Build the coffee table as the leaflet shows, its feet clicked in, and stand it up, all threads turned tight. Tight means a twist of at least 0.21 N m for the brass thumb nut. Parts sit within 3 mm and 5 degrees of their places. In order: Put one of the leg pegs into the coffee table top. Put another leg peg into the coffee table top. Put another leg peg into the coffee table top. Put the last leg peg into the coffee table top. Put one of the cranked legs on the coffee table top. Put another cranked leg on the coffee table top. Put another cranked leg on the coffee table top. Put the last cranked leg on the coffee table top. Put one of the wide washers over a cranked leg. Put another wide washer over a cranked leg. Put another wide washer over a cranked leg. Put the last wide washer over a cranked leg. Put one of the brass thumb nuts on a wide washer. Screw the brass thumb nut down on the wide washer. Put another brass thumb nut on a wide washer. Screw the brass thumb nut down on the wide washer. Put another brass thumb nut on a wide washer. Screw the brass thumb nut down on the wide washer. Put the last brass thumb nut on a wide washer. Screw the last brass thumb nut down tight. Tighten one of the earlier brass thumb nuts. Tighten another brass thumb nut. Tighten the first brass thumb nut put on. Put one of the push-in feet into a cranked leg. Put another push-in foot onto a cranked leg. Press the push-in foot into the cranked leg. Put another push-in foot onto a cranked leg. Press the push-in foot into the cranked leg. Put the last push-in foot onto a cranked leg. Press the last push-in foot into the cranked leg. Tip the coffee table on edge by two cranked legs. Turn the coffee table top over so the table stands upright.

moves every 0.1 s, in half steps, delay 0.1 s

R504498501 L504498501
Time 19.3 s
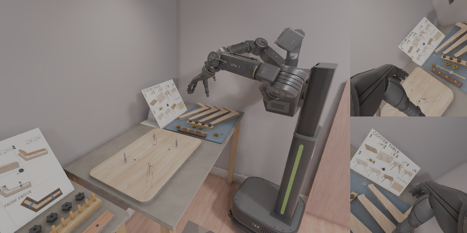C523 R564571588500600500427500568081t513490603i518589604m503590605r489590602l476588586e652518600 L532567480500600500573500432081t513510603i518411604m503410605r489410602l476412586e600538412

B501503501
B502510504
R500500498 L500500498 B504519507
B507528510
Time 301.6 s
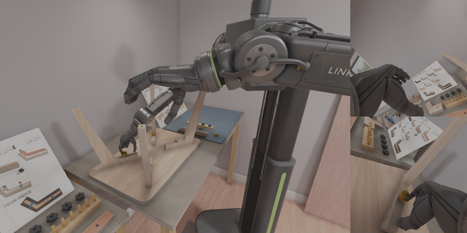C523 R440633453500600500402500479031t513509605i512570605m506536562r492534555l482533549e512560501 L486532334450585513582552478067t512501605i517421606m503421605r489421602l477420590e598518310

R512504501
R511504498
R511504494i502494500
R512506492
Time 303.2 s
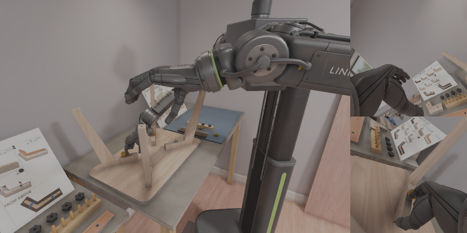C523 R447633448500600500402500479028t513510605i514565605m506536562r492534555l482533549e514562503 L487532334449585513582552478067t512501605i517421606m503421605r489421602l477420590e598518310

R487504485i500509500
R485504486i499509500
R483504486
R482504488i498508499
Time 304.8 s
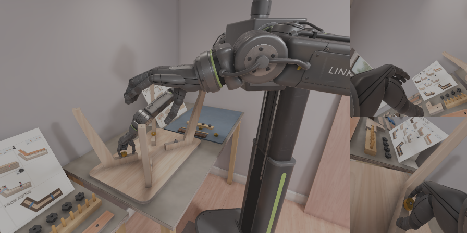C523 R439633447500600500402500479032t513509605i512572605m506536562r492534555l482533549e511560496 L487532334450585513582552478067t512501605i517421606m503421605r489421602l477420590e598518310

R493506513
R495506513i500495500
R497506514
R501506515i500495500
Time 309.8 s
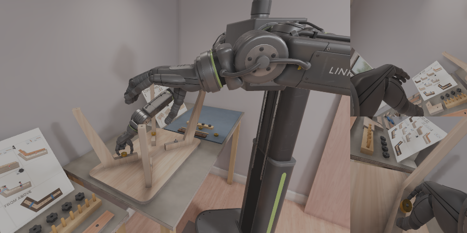C523 R436633447500600500402500479030t513509605i513568605m506536562r492534555l482533549e509559494 L487532334450585513582552478067t512501605i517421606m503421605r489421602l477420590e598518310

R501506504
R504506509
R504506509
R504506509
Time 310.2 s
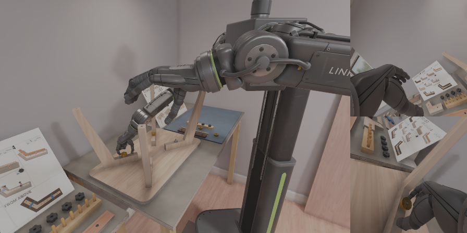C523 R437633449500600500402500479031t513509605i513569605m506536562r492534555l482533549e510560496 L487532334450585513582552478067t512501605i517421606m503421605r489421602l477420590e598518310

R505506507
R506506510
R506506511i500497501
R506504510
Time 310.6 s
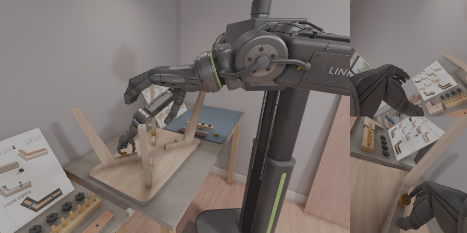C523 R439633451500600500402500479032t513509605i513572605m506536562r492534555l482533549e511560498 L486532334450585513582552478067t512501605i517421606m503421605r489421602l477420590e598518310

R509504508i500494501
R509504506i500493500
R509506504i501491500
R512506501
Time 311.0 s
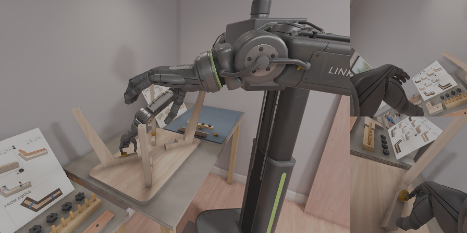C523 R440633452500600500402500479032t513509605i512573606m506536562r492534555l482533549e512560501 L486532334450585513582552478067t512501605i517421606m503421605r489421602l477420590e598518310

R513504499i502491500
R513504497i502491499
R512504492
R510504490
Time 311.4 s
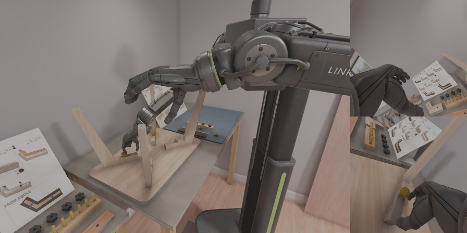C523 R443633453500600500402500480029t513509605i512566605m506536562r492534555l482533549e513561504 L487532335450585513582552478067t512501605i517421606m503421605r489421602l477420590e598518310

R511504488
R509504488i501500500
R505506485i501501501
R503506484i501503501
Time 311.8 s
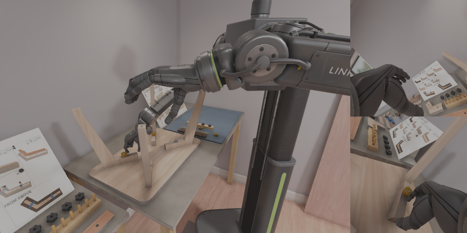C523 R445633452500600500402500479027t513509605i513563604m506536562r492534555l482533549e515562505 L487532334450585513582552478067t512501605i517421606m503421605r489421602l477420590e598518310

R503506484i501504501
R501504484i500505500
R499504484i500505500e501496516
R496504483i500506500
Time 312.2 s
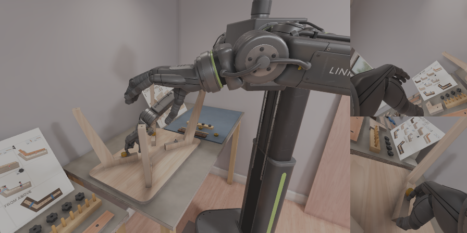C523 R446633450500600500402500479028t513510605i513565605m506536562r492534555l482533549e515562504 L487532334450585513582552478067t512501605i517421606m503421605r489421602l477420590e598518310

R494506480i500506500
R494506480i500507500
R489506483
R486504487i500507500
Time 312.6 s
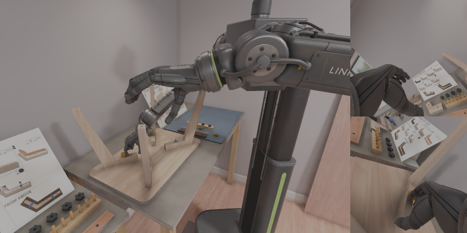C523 R447633447500600500402500479029t513510605i513567605m506536562r492534555l482533549e514562502 L487532334450585513582552478067t512501605i517421606m503421605r489421602l477420590e598518310

R485504486
R485504486i499507500
R482504490
R481504494
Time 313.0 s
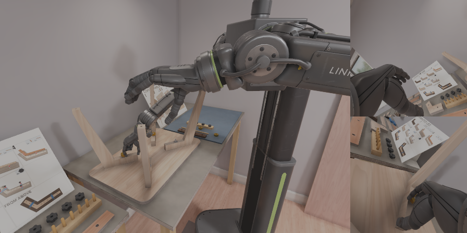C523 R445633445500600500402501479030t513510605i513568605m506536562r492534555l482533549e513562499 L487532334450585513582552478067t512501605i517421606m503421605r489421602l477420590e598518310

R478504495
R478506497
R480506498i499504500
R482506500i499501500
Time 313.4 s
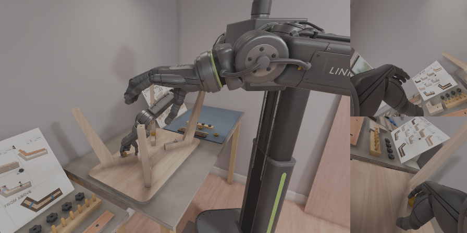C523 R442633444500600500402501479032t513510605i513573605m506536562r492534555l482533549e512561497 L486532334450585513582552478067t512501605i517421606m503421605r489421602l477420590e598518310

R481504502
R481504504i499499500
R482504506
R483506511i498500500
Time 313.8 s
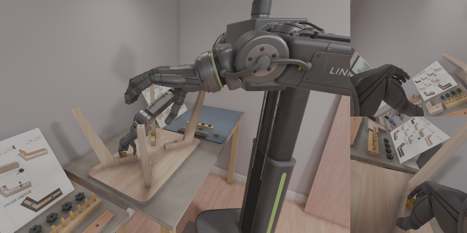C523 R440633445500600500402500479032t513509605i513572606m506536562r492534555l482533549e511560495 L487532334450585513582552478067t512501605i517421606m503421605r489421602l477420590e598518310

R487506512i499499500
R489506512i499497500
R491506512
R493506513i499495499
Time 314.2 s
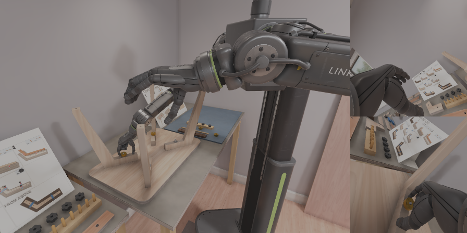C523 R438633447500600500402500479033t513509605i512573606m506536562r492534555l482533549e511560496 L486532334450585513582552478067t512501605i517421606m503421605r489421602l477420590e598518310

R495506513
R497506516i499494499
R501506516i499493500
R505506515
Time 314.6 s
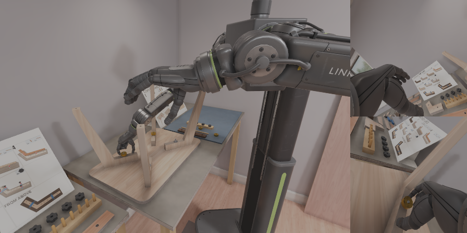C523 R438633449500600500402500479033t513509605i512573605m506536562r492534555l482533549e511560498 L486532334450585513582552478067t512501605i517421606m503421605r489421602l477420590e598518310

R507506514i500491500
R508506512i500489500
R497504497500500500500i500487500
Ri500485499
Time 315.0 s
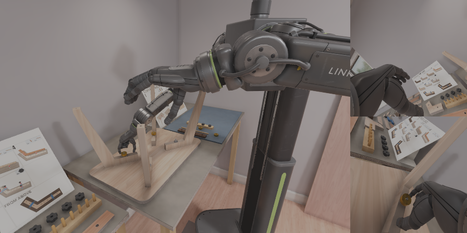C523 R439633451500600500402500479034t513509605i513576605m506536562r492534555l482533549e511560500 L486532334450585513582552478067t512501605i517421606m503421605r489421602l477420590e598518310

Ri500484499
hold
Ri501486499
R500504498i501486499
Ri501486499
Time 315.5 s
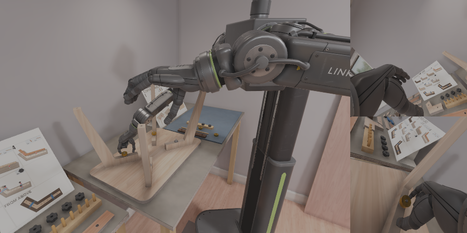C523 R438633450500600500402500479031t513509605i512570605m506536562r492534555l482533549e511560499 L486532334450585513582552478067t512501605i517421606m503421605r489421602l477420590e598519310

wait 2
R500502498i501489499l500499501
R496488499t500501500i501495500
R494470499500502500500t500506500i501493500m500500499r500500499l501500500
R495452497t500510499i501489499m500500497r500500497l501500498
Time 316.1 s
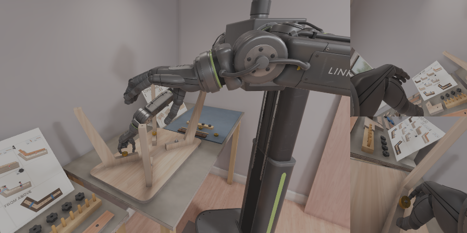C523 R438632451500600500402500479030t513510605i512569605m506536562r492534555l482533550e511560500 L486532334450585513582552478067t512501605i517421606m503421605r489421602l477420590e598519310

R502446500500502498500t500511499i501490499
R530460531498502498500t500499500i500504500m500500502r500500501l500500501
R563478569497502495500r500500502l500500501
R587494599495502495500e570486650 L497504495
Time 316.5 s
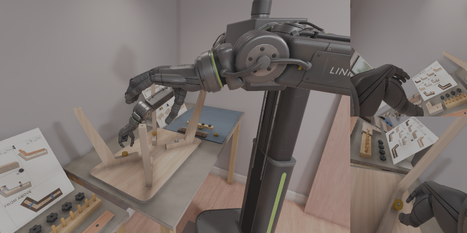C523 R440623452500600500402500480016t513519604i513559605m506536560r492534553l482533549e511558506 L487532334450585513582552478067t512501605i517421606m503421605r489421602l477420590e598518310

R599498611495502495500
R602500614495502495500
R600502614497502495500t500499500
R598504613497504495500
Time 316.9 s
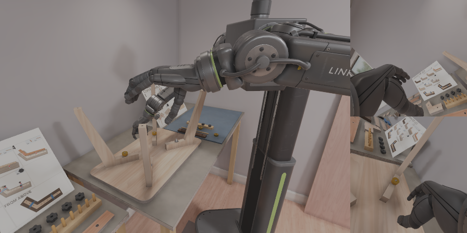C523 R456622470502600497402501481025t513514604i513566605m506536563r492534555l482533550e523556528 L487532335449585513582552478067t512501605i517421606m503421605r489421602l477420590e598519310

R598506613497504495500
R600508614497504495500
R600510614499504496500
R603512612499506496500
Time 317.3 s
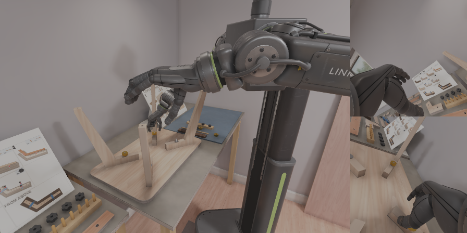C523 R473622490504600495401503484025t513513604i513566605m506536563r492534555l482533550e538548546 L487532334450585513582552478067t512501605i517421606m503421605r489421602l477420590e598519310

R603514610500508498500
R606516607500508498500
R609518601502508498500
R613518594502510498500
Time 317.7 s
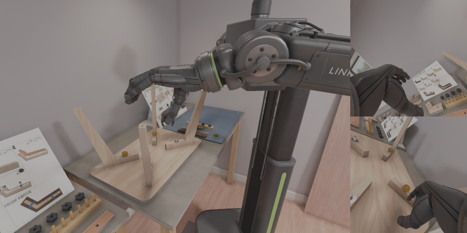C523 R492624509504600494401503488025t513513604i513566605m506536563r492534555l482533550e552536557 L487532334449585513582552478067t512501605i517421606m503421605r489421602l477420590e598519310

R616520586504510501500
R622522578504512501500
R628522571506512501500
R632522561505514503500
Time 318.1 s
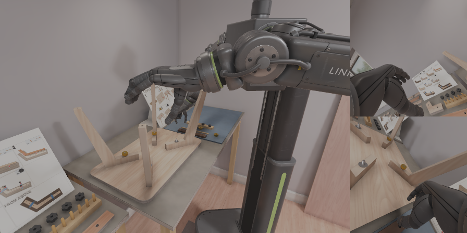C523 R512627526503600496400503494025t513513604i513566605m506536563r492534555l482533550e561524562 L487532334450585513582552478067t512501605i517421606m503421605r489421602l477420590e598518310

R632524553505512503500
R623530545505512503500
R607538537503510503500
R571544521503508503500
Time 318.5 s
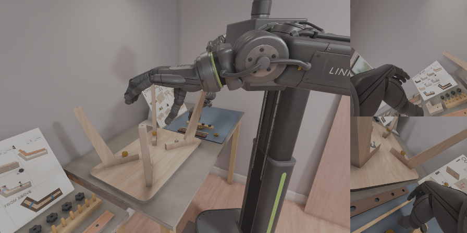C523 R538632537501600499400501503025t513513604i513566605m506536563r492534555l482533550e564520563 L487532334450585513582552478067t512501605i517421606m503421605r489421602l477420590e597518310

R535546508
R510534500
hold
hold
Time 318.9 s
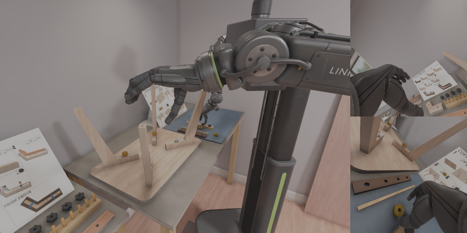C523 R545638540500600500400500505025t513513604i513566605m506536563r492534555l482533550e567525562 L487532334450585513582552478067t512501605i517421606m503421605r489421602l477420590e597518310

hold
hold
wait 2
R497498497
hold
